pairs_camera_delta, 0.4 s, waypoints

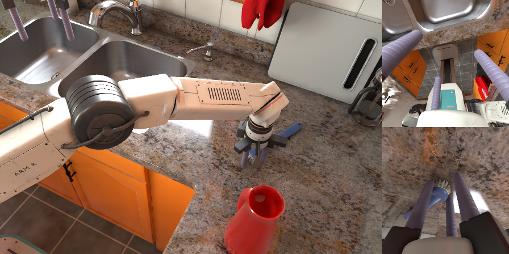R 181 92 939, 1 62 78, -78 50 -39, 48. L -369 -257 825, -5 64 77, 90 36 -24, 116. Camera 1705, 5 -64 -77

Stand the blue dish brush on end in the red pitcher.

R: position x=-6 y=-58 z=-121 rotation rx=-18.0 ry=-11.0 rz=-11.7 grip=-14 | L: position x=+0 y=+0 z=+0 rotation rx=+0.0 ry=+0.1 rz=-0.1
